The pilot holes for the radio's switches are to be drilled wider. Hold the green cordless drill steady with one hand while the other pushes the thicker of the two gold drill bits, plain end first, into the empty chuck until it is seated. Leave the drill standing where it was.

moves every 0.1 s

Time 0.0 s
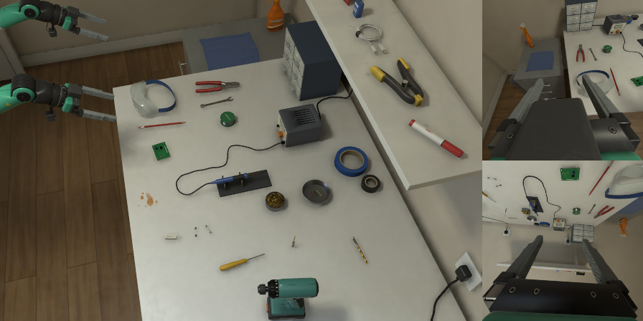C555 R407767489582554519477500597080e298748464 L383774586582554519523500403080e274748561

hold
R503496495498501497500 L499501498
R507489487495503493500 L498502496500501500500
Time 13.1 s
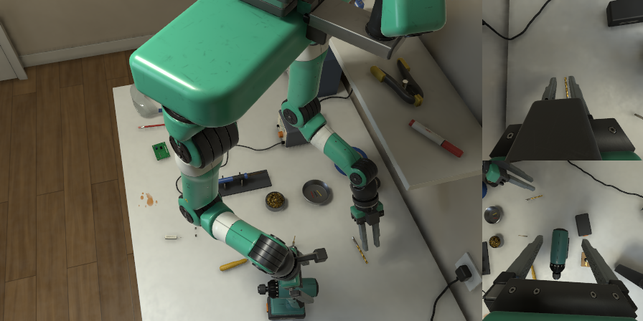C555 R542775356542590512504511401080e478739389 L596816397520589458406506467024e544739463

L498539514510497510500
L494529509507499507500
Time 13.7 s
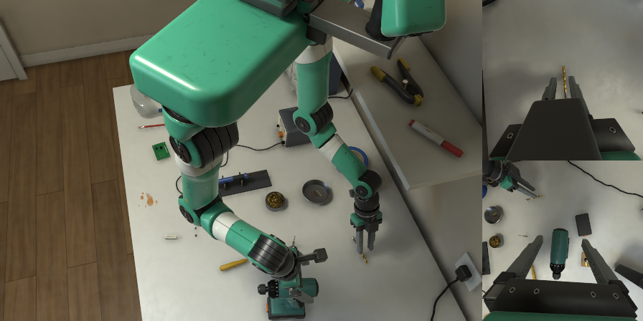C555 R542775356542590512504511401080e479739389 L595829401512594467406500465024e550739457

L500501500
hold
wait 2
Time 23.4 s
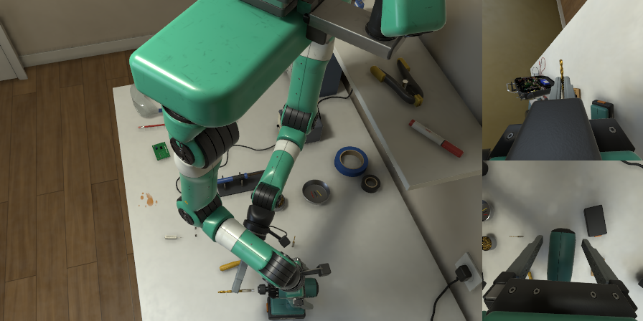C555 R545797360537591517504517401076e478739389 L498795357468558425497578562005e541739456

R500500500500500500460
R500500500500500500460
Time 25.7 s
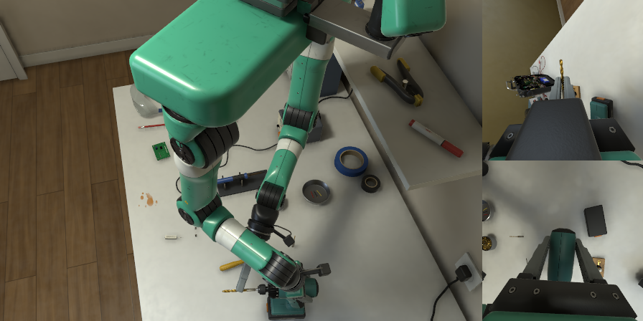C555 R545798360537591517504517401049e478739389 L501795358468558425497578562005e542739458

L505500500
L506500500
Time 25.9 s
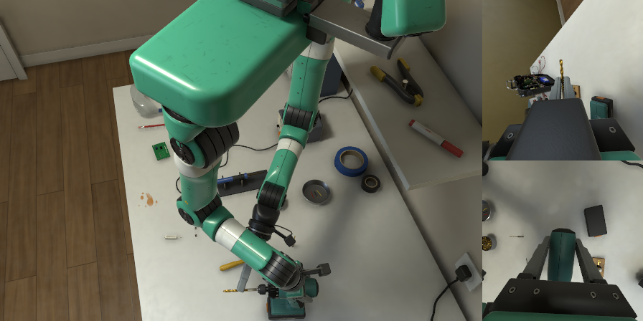C555 R545798360537591517504517401049e478739389 L501795358468558425497578562005e542739458

L507500500
L507500500
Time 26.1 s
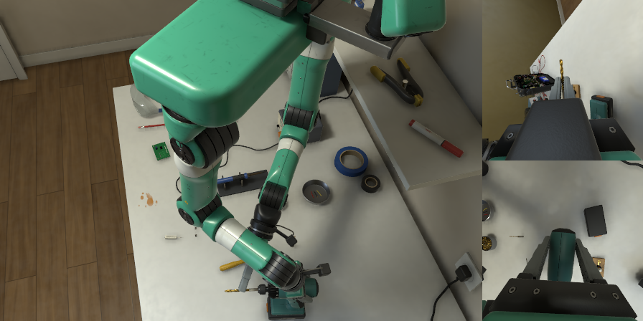C555 R545798360537591517504517401049e478739389 L502795358468558425497578562005e542739458

L507500500
L506500499
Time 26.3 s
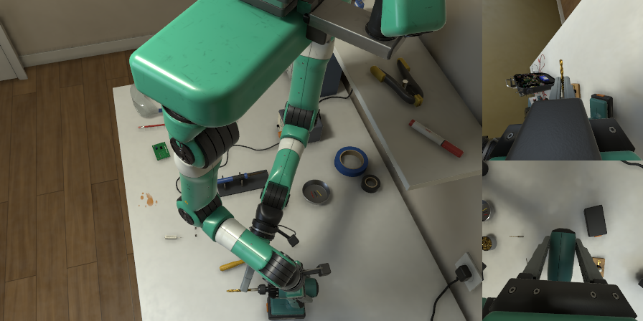C555 R545798360537591517504517401049e478739389 L504795358468558425497578562005e542739459

L505500500
L505500500
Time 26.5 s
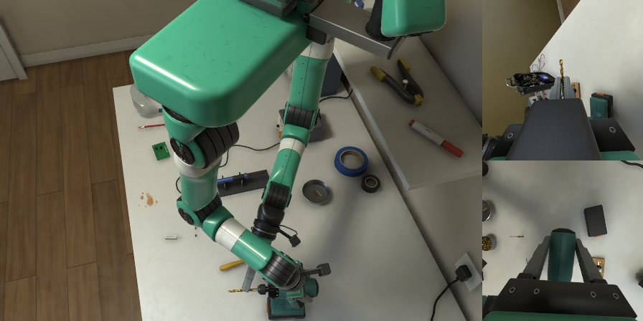C555 R545798360537591517504517401049e478739389 L504795358468558425497578562005e542739459

L505500500
L505500500
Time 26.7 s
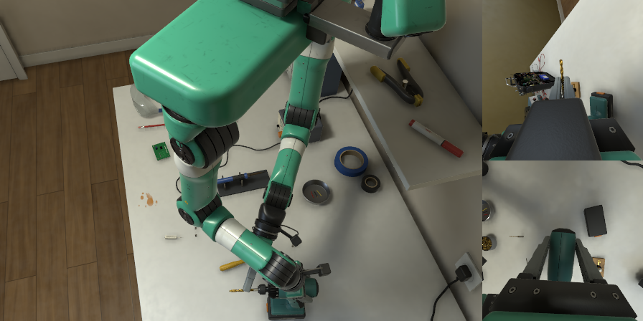C555 R545798360537591517504517401049e478739389 L505795358468558425497578562005e543739459

L504500500
L505500500
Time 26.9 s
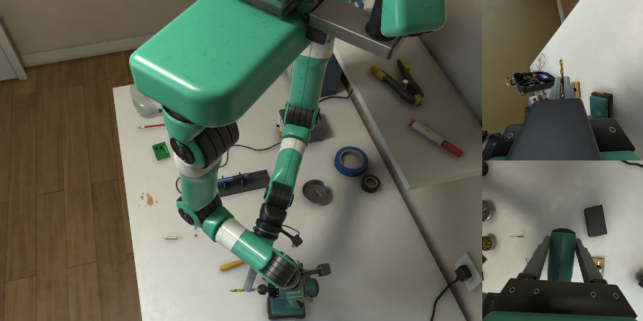C555 R545798360537591517504517401049e478739389 L505795358468558425497578562005e543739459

L506500500
R500500500 L500500500
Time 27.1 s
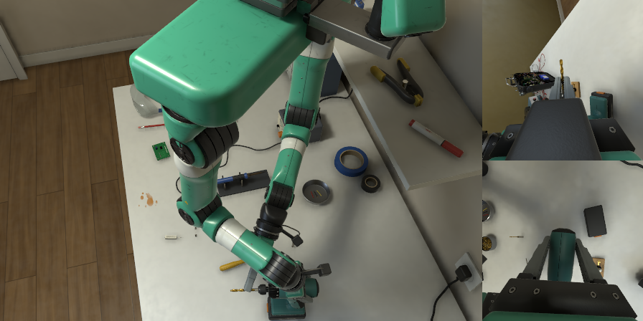C555 R546798360537591517504517401049e478739388 L506795358468558425497578562005e543739459

hold
hold
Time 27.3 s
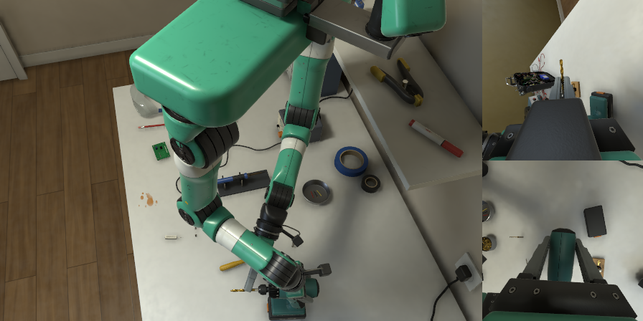C555 R546798360537591517504517401049e478739389 L506795358468558425497578562005e543739459

hold
hold
hold
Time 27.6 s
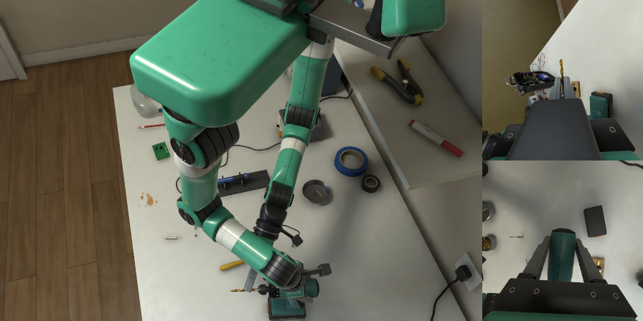C555 R546798360537591517504517401049e478739389 L506795358468558425497578562005e543739459

hold
L498500500
hold
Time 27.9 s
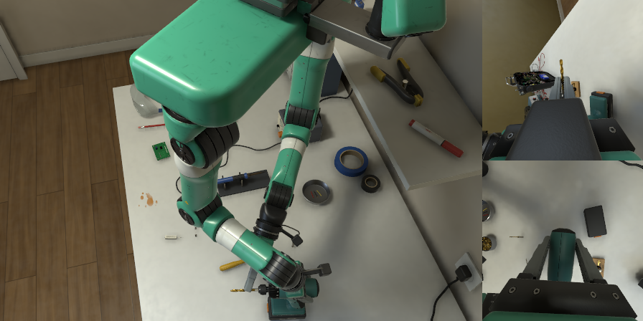C555 R546798360537591517504517401049e478739389 L506795358468558425497578562005e543739459

L497500500
hold
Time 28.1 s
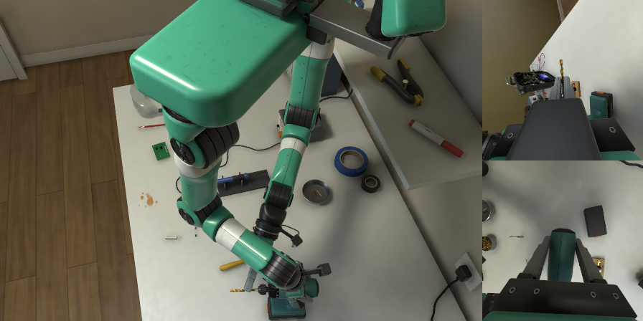C555 R545798360537591517504517401049e478739389 L506795358469558425497578562005e543739459

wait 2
L500500500500500500500
hold
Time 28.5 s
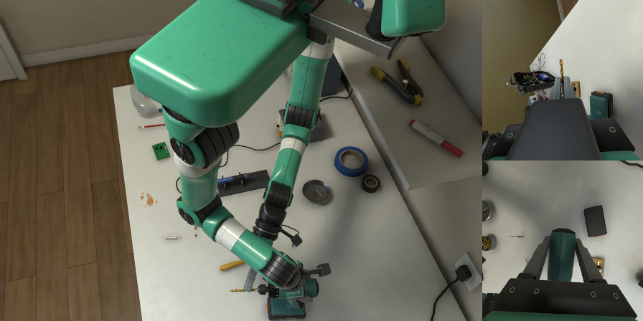C555 R545798360537591517504517401049e478739389 L505795358469558425497578562005e543739459

hold
hold
L499500500500500500525
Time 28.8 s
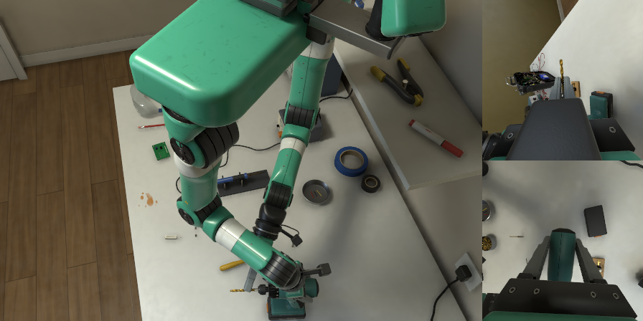C555 R545798360537591517504517401049e478739389 L506795358469558425497578562005e543739459

hold
hold
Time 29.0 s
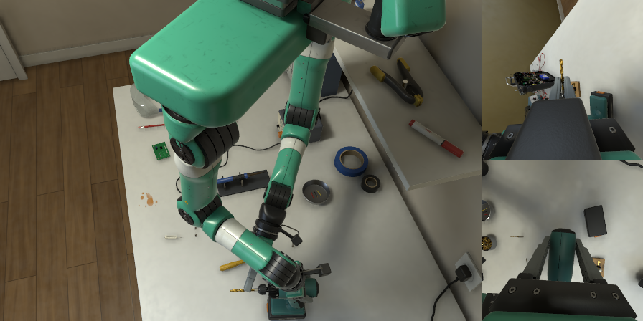C555 R545798360537591517504517401049e478739389 L505795358469558425497578562012e543739459

L500500500
hold
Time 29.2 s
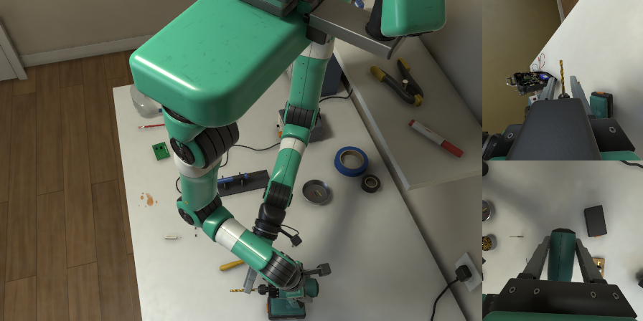C555 R545798360537591517504517401049e478739389 L505795358469558425497578562030e543739459

hold
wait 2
R500500500500500500531 L502498503
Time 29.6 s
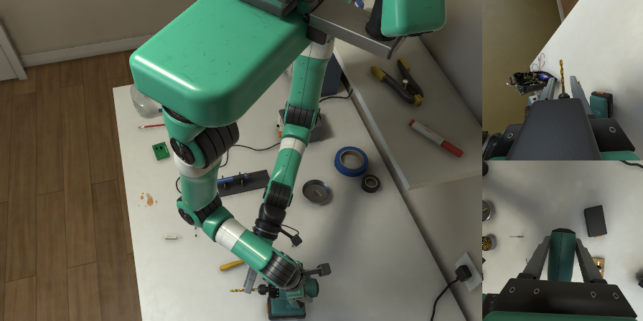C555 R545798360537591517504517401049e478739389 L505795358469558425497578562030e543739459

R500499500 L503494507
R498495499 L503488513
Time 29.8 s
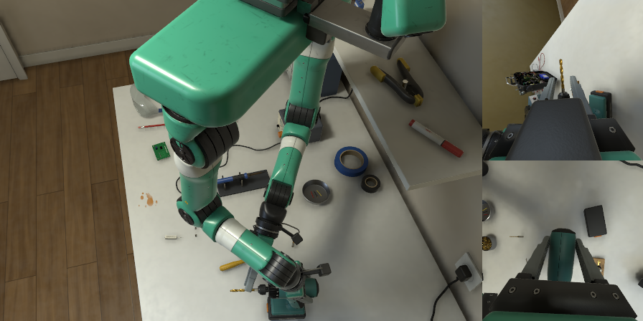C555 R545797360537591517504517401059e478739389 L506794359469558425497578562030e543739460

R495488498 L501482517500501500500
R491479496 L497477521501501501500
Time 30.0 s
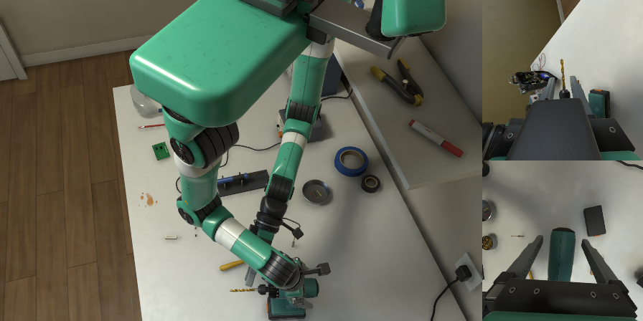C555 R544795359537591517504517401080e478739389 L506791362468558425498578562030e544739463

R489472495 L494473521
R487465494 L492473519
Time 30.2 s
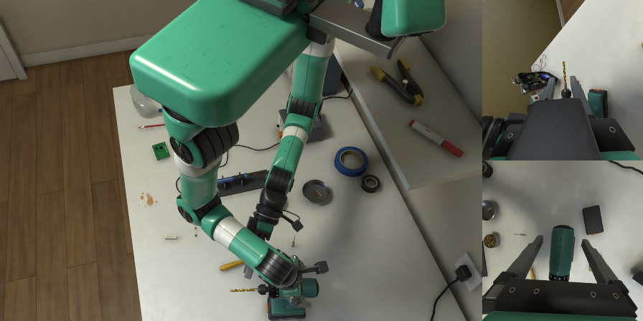C555 R543791358537591517504516401080e477738390 L505786366468559426497578563030e545739467

R487461494 L492477515
R489462495 L494482511
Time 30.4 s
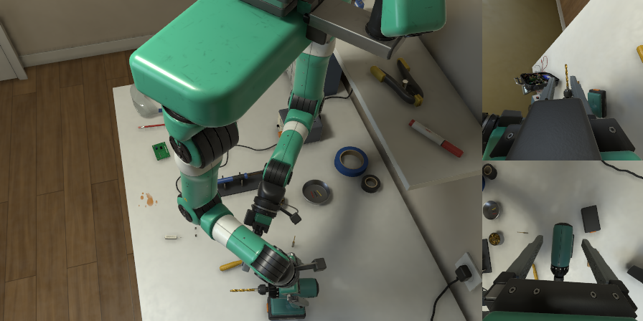C555 R540784357537591517504516401080e478738390 L504782368468559426497578563030e547739470

R492467496 L495486507
R494475497
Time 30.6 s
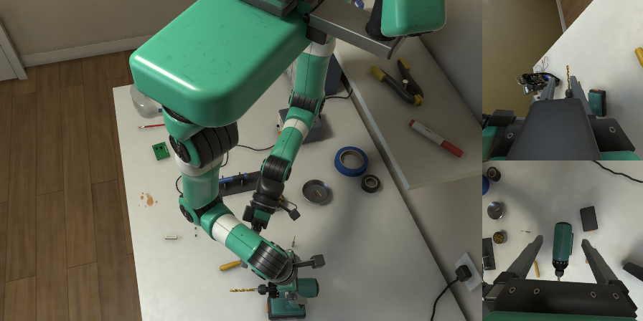C555 R539779357537591517504516401080e479739390 L503780369468559426497578563030e547739471

R496482498
R498489499
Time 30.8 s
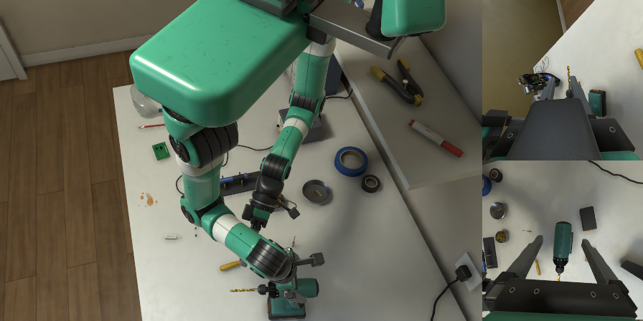C555 R538776356537591517504516401080e480739389 L503780369468559426497578563030e547739471

hold
hold
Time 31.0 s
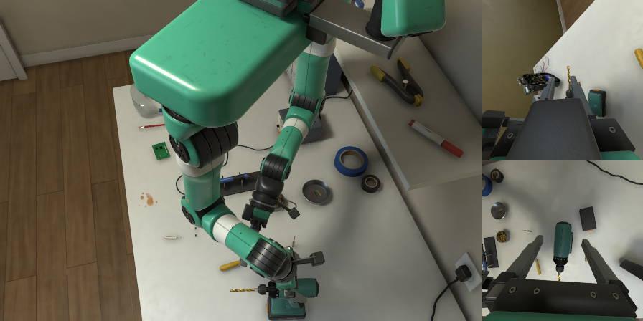C555 R538775356537591517504516401080e480739388 L503780369468559426497578563030e547739471

hold
hold
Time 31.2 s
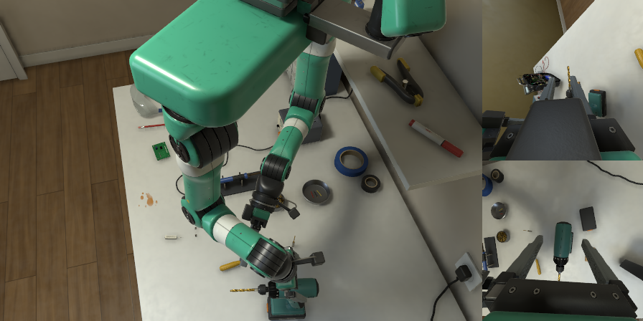C555 R538775356537591517504516401080e480739388 L503780369468559426497578563030e547739471

hold
hold
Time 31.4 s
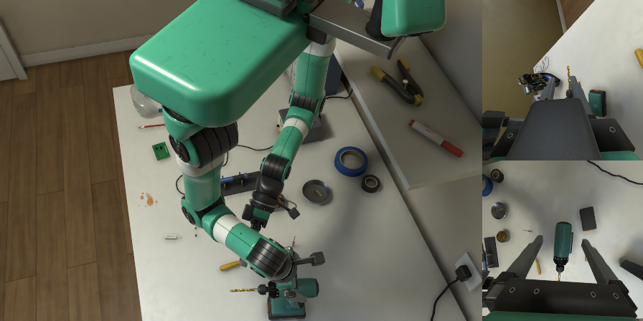C555 R538775356537591517504517401080e480739388 L503780369468559426497578563030e547739471

hold
hold
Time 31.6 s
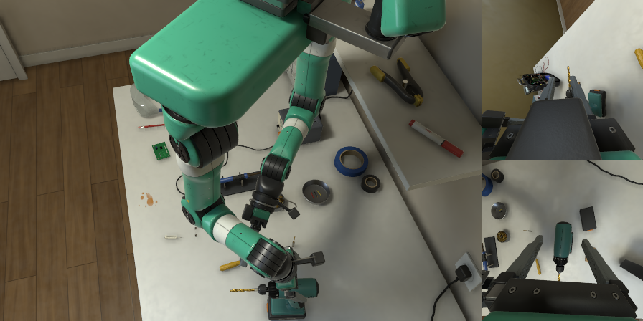C555 R538775356537591517504517401080e480739388 L503780369468559426497578563030e547739471

done
